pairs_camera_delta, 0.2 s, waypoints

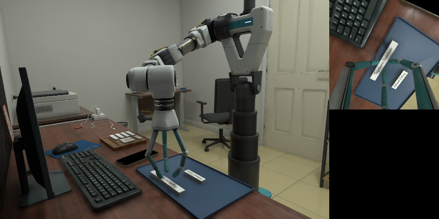R 8 198 659, 4 98 18, 82 -14 55, 34, tips 0 -23 199, 20 12 199, -20 12 199. Base. Camera 355, -5 -98 -18

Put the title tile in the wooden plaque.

position x=+1 y=+0 z=+1 grip=-1 thumb thumb_x=+0 thumb_y=+0 thumb_z=+0 index index_x=+0 index_y=+0 index_z=+0 middle middle_x=+0 middle_y=+0 middle_z=+0 | base forward=+0 left=+0 turn_left=+0.0
